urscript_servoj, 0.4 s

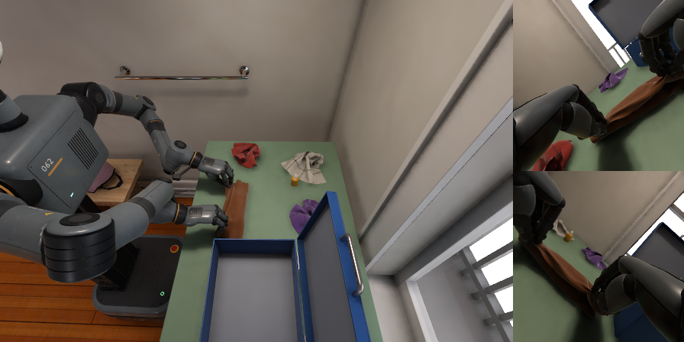R joints 97 39 -114 121 -163 75 -55, 504 -26 53, 41 4 -91, 91 11 41, 0, tips 17 45 120, 24 56 124, 6 55 124, -13 51 121. L joints 5 53 -48 126 -20 -54 73, 509 140 59, 41 -4 -91, -90 12 -41, 0, tips 15 -37 125, 24 -49 124, 6 -49 126, -13 -48 121. Torso joints 616. Base. Camera 666 -450 825, -5 65 -76, 100 5 -2
servoj([1.6877, 0.6874, -1.9817, 2.1060, -2.8524, 1.3102, -0.9547]) # right
rq_move(255) # right
set_thumb([0.017, 0.045, 0.120]) # right
set_index([0.024, 0.056, 0.124]) # right
set_middle([0.006, 0.055, 0.124]) # right
set_ring([-0.013, 0.051, 0.121]) # right
servoj([0.0857, 0.9245, -0.8322, 2.2070, -0.3575, -0.9478, 1.2664]) # left
rq_move(255) # left
set_thumb([0.015, -0.037, 0.125]) # left
set_index([0.024, -0.049, 0.124]) # left
set_middle([0.006, -0.049, 0.126]) # left
set_ring([-0.013, -0.048, 0.121]) # left
set_torso([0.616])
set_base([0.000, 0.000, 0.0000])

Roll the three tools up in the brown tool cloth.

servoj([1.6899, 0.6900, -1.9806, 2.1037, -2.8180, 1.2784, -0.9743]) # right
set_thumb([0.020, 0.059, 0.114]) # right
set_index([0.023, 0.043, 0.119]) # right
set_middle([0.006, 0.049, 0.121]) # right
set_ring([-0.013, 0.052, 0.121]) # right
servoj([0.0935, 0.9307, -0.8443, 2.2206, -0.3124, -0.9799, 1.2403]) # left
set_thumb([0.019, -0.057, 0.119]) # left
set_index([0.023, -0.041, 0.121]) # left
set_middle([0.006, -0.043, 0.123]) # left
set_base([0.000, 0.000, 0.0002])
